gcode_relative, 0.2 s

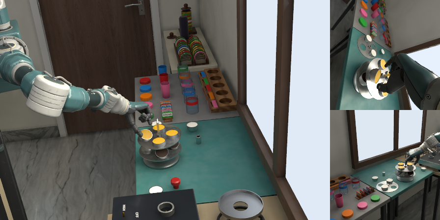R 471 -241 948, 34 -19 -92, 72 68 13, 39, tips 15 10 124, 15 83 125, 7 44 75, -10 40 66, -22 39 60. Base. Camera 125 -1631 1745, 26 85 -46, 94 -34 -9

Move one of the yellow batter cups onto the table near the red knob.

G91 G1 X-1.4 Y-0.1 Z-5.1 A0.0 B0.0 C0.0 S38.8
